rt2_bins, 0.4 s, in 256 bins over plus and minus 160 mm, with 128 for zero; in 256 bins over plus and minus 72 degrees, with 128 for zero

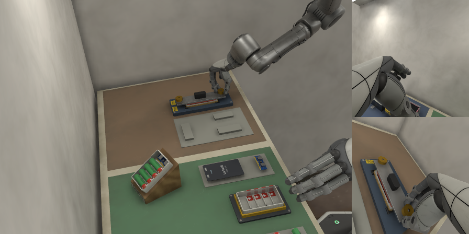R 186 -603 49, 1 0 -100, 9 -100 0, 22, tips 15 27 134, 26 66 137, 7 66 136, -11 47 60. L 611 68 340, 53 -61 -59, -85 -35 -40, 104, tips 9 10 133, 25 -112 135, 7 -113 135, -11 -113 131. Base. Camera 1149 425 944, -47 -66 -58, -76 64 -10

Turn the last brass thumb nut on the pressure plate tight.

0 127 128 128 128 128 127 184 127 123 128 128 133 127 128 133 128 128 128 128 128 128 128 128 128 128 0 128 128 128 128 128 128 128 128 128 128 128 128 128 128 128
